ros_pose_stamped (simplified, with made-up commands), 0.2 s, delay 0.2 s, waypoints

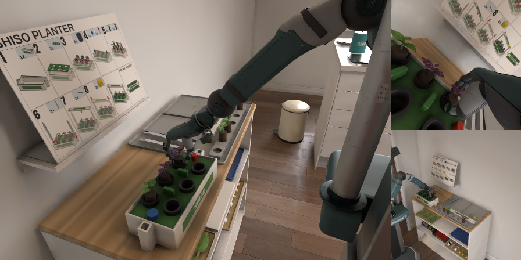R -6 614 960, -1 9 -100, -8 99 9, 32, tips 15 23 124, 22 70 125, 4 71 125. Base. Camera -554 256 1438, 76 41 -51, 45 -89 -4
pose: {position: {x: -0.0064, y: 0.6141, z: 0.9596}, orientation: {x: 0.041, y: -0.998, z: -0.045, w: 0.002}}
gripper: {position: 0.0320}
thumb: {thumb_x: 0.0154, thumb_y: 0.0233, thumb_z: 0.1239}
index: {index_x: 0.0215, index_y: 0.0700, index_z: 0.1251}
middle: {middle_x: 0.0042, middle_y: 0.0706, middle_z: 0.1248}
base: {forward: 0.0000, left: 0.0000, turn_left: 0.000}

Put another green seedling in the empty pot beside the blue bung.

pose: {position: {x: -0.0035, y: 0.6089, z: 1.0005}, orientation: {x: 0.040, y: -0.998, z: -0.045, w: 0.003}}
gripper: {position: 0.0452}
thumb: {thumb_x: 0.0154, thumb_y: 0.0163, thumb_z: 0.1239}
index: {index_x: 0.0215, index_y: 0.0770, index_z: 0.1251}
middle: {middle_x: 0.0042, middle_y: 0.0765, middle_z: 0.1248}
base: {forward: -0.0005, left: 0.0000, turn_left: -0.001}
